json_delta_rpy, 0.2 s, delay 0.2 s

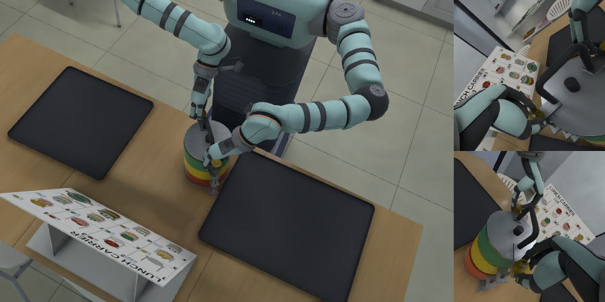R 515 -41 182, 0 0 -100, 100 3 0, 17, tips 13 25 104, 21 57 106, 5 52 105. L 642 70 184, 0 0 -100, -67 74 0, 19, tips 22 -26 103, 19 -60 105, 3 -55 104. Base. Camera 1118 222 1125, -48 -13 -87, -40 91 8

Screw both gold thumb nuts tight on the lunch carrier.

{"right": {"grip": 0.03, "thumb": {"thumb_x": 0.2, "thumb_y": 4.3, "thumb_z": -2.0}, "index": {"index_x": 0.2, "index_y": -1.2, "index_z": -0.1}, "middle": {"middle_x": -0.1, "middle_y": -1.7, "middle_z": -0.4}}, "left": {"position": {"x": -0.5, "y": -0.7, "z": 0.3}, "grip": 0.30, "index": {"index_x": 0.2, "index_y": -1.0, "index_z": 0.1}, "middle": {"middle_x": -0.2, "middle_y": -1.2, "middle_z": 0.2}}}
